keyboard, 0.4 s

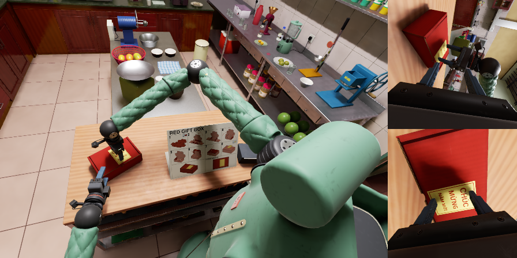R -309 910 572, -2 100 2, -70 -3 71, 78. L -306 823 398, -10 29 95, -3 -96 29, 60. Base. Camera 1006, 10 75 66, 99 -13 0

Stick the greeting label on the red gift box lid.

R> a5 f17 s6 L> d1 r1 s1
